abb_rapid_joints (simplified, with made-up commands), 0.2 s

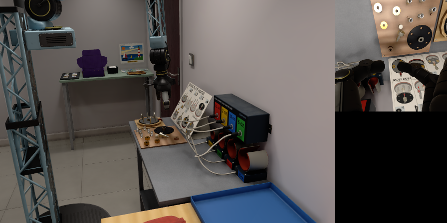R joints 14 60 -2 116 -67 -6 -23, 597 -132 199, 12 4 -99, 25 96 7, 25, tips 0 -25 157, 30 123 159, 0 23 161, -30 124 157. Torso joints 909. Camera 98 -1534 668, 32 89 -32, 94 -35 -2
MoveAbsJ [14.4,60.1,-1.6,116.5,-67.1,-6.0,-23.0], v10, fine, tool0;
g_MoveTo 24.8;
Set_thumb [0.0,-25.0,157.5];
Set_index [30.3,122.6,158.9];
Set_middle [0.0,23.0,160.6];
Set_ring [-30.3,124.5,157.0];
Set_torso [908.7];

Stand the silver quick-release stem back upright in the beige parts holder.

MoveAbsJ [7.2,63.1,-6.5,117.4,-51.8,-12.5,-29.8], v200, fine, tool0;
g_MoveTo 24.9;
Set_thumb [0.0,-25.5,158.0];
Set_index [30.3,125.1,156.5];
Set_middle [0.0,23.2,160.8];
